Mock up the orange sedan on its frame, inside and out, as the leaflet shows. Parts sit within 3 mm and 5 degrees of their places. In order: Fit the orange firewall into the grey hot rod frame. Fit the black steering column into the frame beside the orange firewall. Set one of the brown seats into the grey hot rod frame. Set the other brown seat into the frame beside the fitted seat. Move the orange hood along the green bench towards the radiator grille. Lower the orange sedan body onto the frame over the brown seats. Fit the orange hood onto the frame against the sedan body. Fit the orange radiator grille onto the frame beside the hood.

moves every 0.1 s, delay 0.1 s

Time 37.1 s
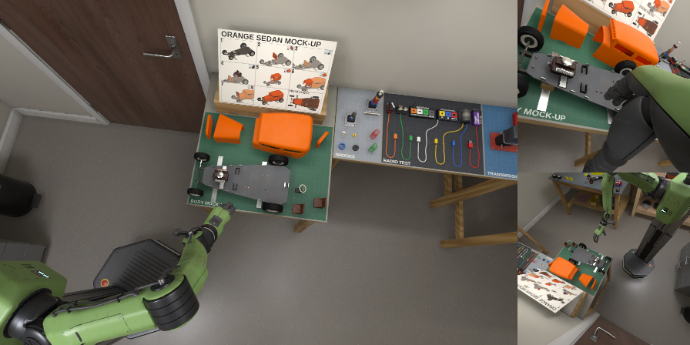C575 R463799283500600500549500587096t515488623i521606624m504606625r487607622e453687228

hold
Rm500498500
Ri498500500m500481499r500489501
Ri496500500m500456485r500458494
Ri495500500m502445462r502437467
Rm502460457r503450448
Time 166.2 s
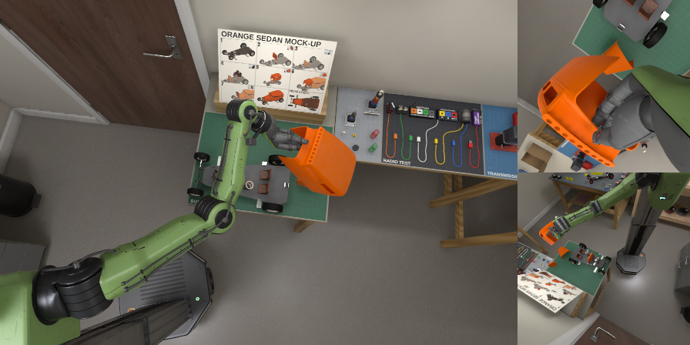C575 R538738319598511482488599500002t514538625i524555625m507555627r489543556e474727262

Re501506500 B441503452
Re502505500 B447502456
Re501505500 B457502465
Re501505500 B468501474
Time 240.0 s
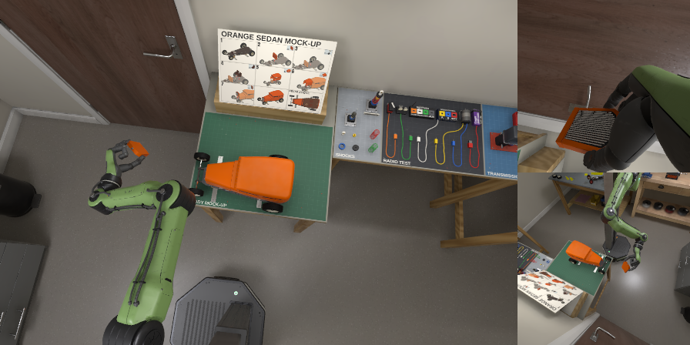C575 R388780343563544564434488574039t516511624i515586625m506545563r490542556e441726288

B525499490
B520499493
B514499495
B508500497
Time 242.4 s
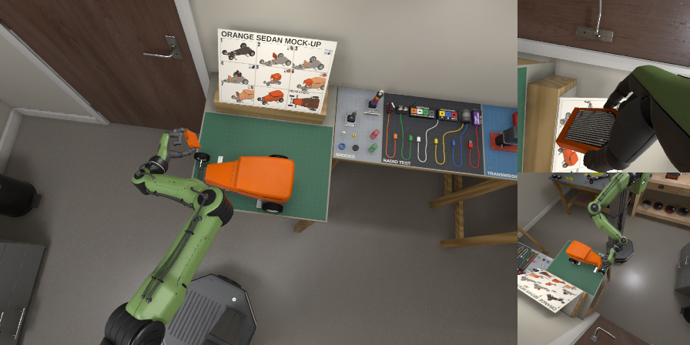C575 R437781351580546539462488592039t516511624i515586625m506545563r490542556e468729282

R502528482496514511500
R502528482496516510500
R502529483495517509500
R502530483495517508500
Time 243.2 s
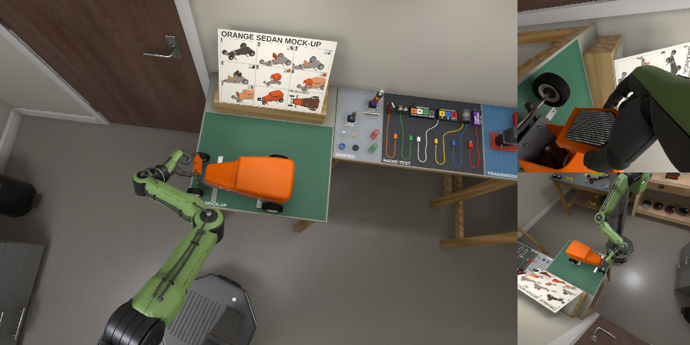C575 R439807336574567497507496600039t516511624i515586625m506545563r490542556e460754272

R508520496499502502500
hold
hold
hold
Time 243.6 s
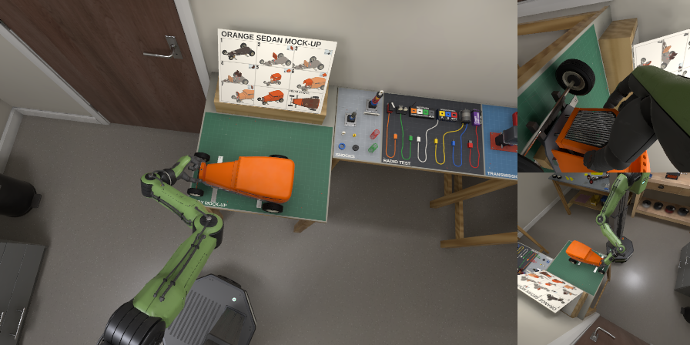C575 R442816333571570492512499599039t516511624i515586625m506545563r490542556e460757270

R500499500
hold
R501501500
R501502500
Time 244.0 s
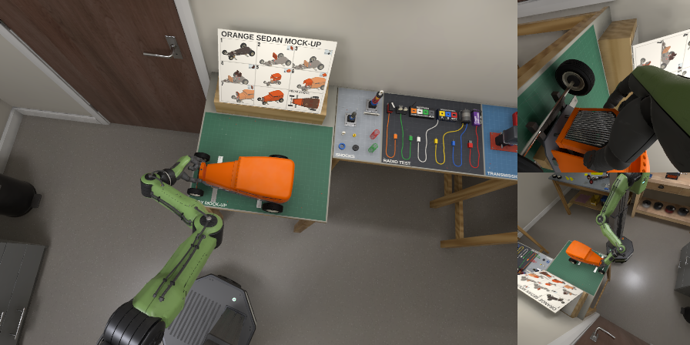C575 R442816334571570492512499599039t516511624i515586625m506545563r490542556e460757270

R501503500
R500503500
R500504500500500501500
R500504500
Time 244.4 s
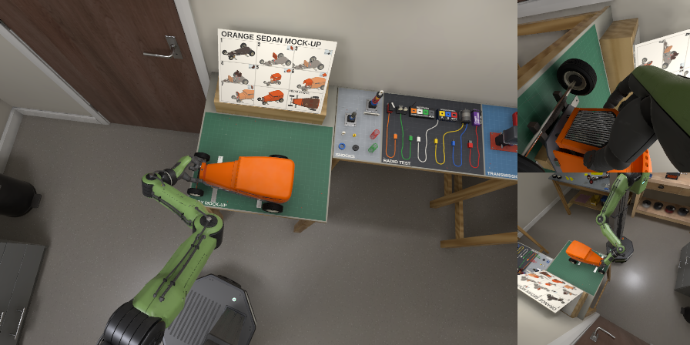C575 R442817334571570492512499599039t516511624i515586625m506545563r490542556e460757269

R501504500499500500500
R500504500
hold
hold
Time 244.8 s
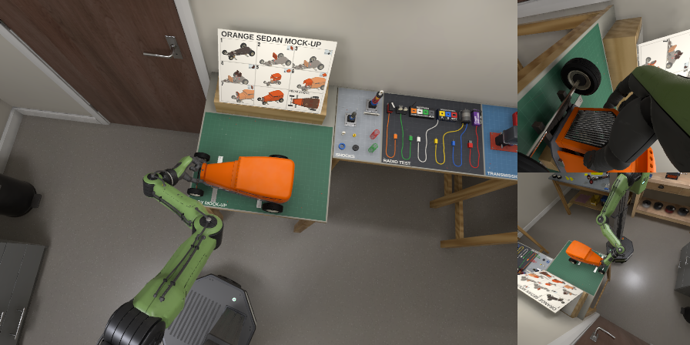C575 R442819334571570491512500599039t516511624i515586625m506545563r490542556e459758269

hold
Rt500508499i500493500
Rt499500500i500499500
Rt500498500i500501500
Rt500497500i500503500
Rt500497500i500504500
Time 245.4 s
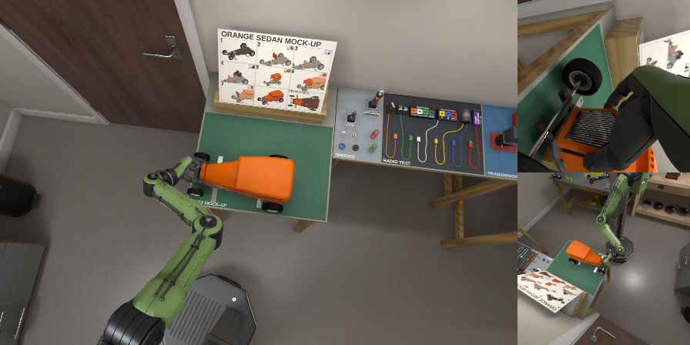C575 R442819334571570491512500599042t515509624i515587625m506545563r490542556e459758269

Rt500493500i500506500m500499503r500499503
Ri500503500m500500506r500499505
Rm500499507r500498507
Ri500499500m500500506r500499506
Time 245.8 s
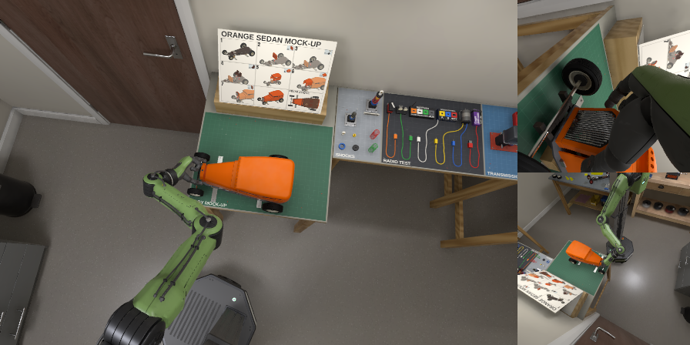C575 R442819334571570491512500599051t515502624i515592625m506544569r490541561e459758269

Rm500500505r500499505
Rr500500503
Rm500500502
hold
hold
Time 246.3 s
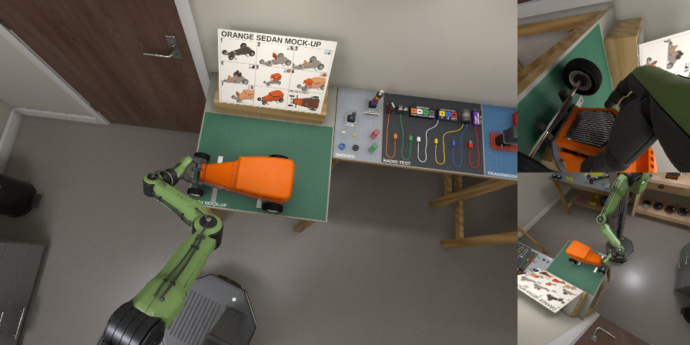C575 R442819334571570491512500599051t515502624i515592625m506544574r490540566e459758269

R499497500
R496490500501500499500
R492481500502500498500
R489473500502500497500
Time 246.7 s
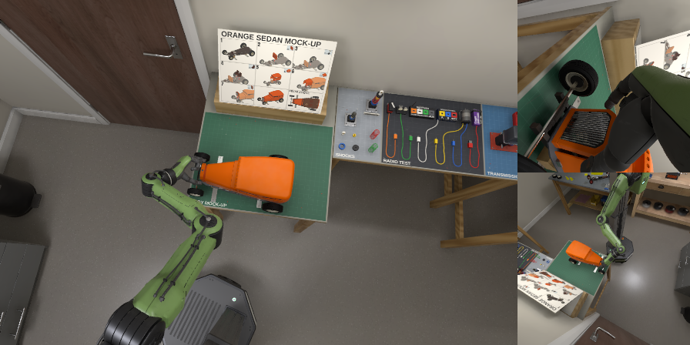C575 R441815334571570492512499599051t515502624i515592625m506544574r490540566e459757270

R488465501502499496500
R487456501503499495500
R488453501503500495500
R489454500502500495500
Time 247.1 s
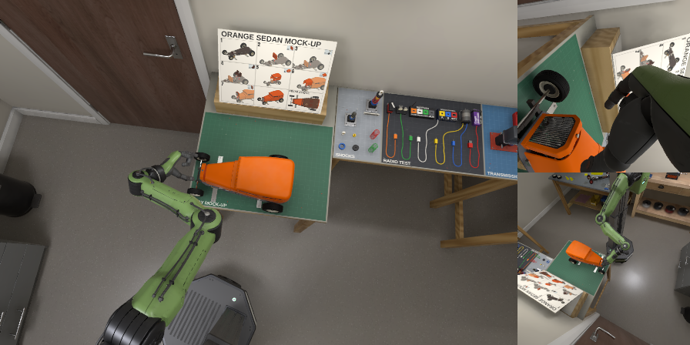C575 R436800334575566496511495599051t515502624i515592625m506544574r490540566e459753273

R493466500502500496500
R497484500
hold
hold
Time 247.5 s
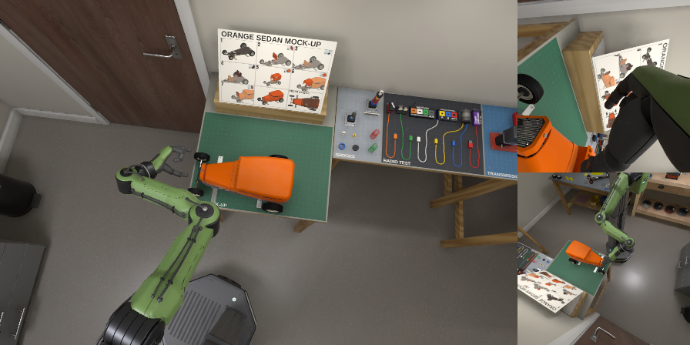C575 R434789335578563497510492599051t515502624i515592625m506544574r490540566e458749277

hold
R500500499
hold
hold
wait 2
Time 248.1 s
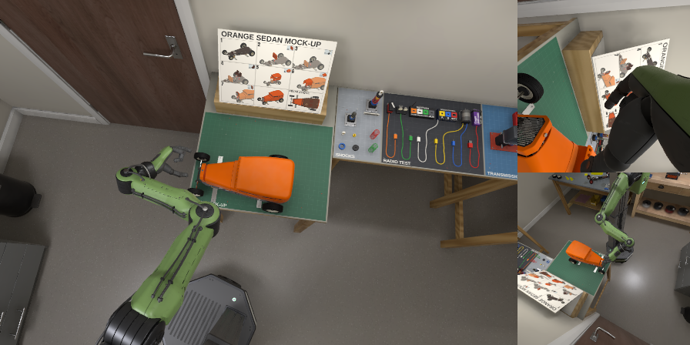C575 R434789334578563497510492599051t515502624i515592625m506544574r490540566e458749277

hold
hold
hold
hold
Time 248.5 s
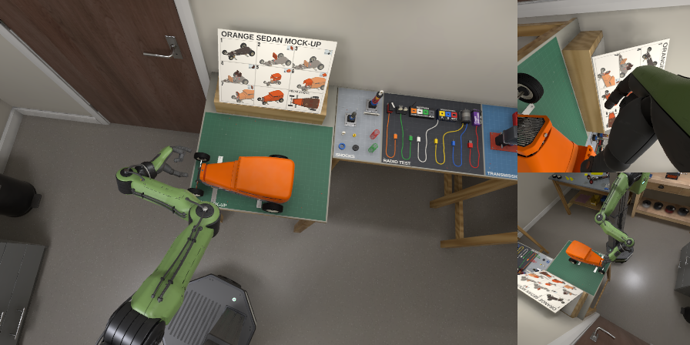C575 R434789334578563497510492599051t515502624i515592625m506544574r490540566e458749277

hold
hold
hold
hold
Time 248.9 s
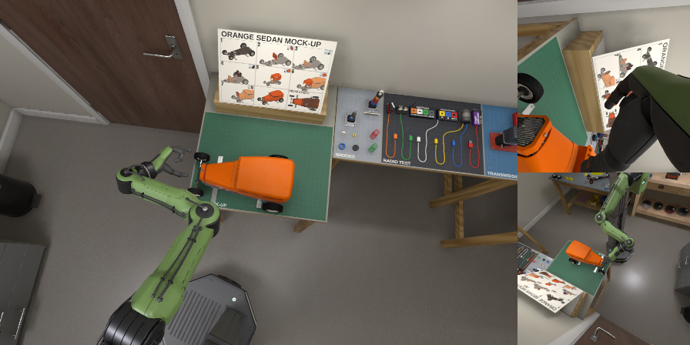C575 R434789334578563497510492599051t515502624i515592625m506544574r490540566e458749277

done
